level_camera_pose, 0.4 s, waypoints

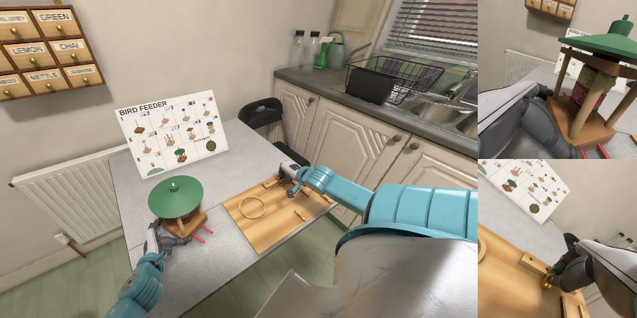R 176 576 546, -10 95 29, -31 -31 90, 0, tips 15 40 124, 21 49 125, 4 51 125. L -208 592 339, 46 54 70, 84 1 -55, 96, tips 15 14 121, 22 -109 122, 4 -107 125. Base. Head -45 41. Camera 1368, 0 65 76, 100 0 0
R544644387490595529469469590000t500500500i500500500m500500500 L448648335546554570584501445096t500500500i500500500m500500500 B500500500 E500500

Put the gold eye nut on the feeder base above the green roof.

R544643387490595530470468590001t501512496i500494498m500496498 L448648335545554571584500446093t501493501i499510503m500507501
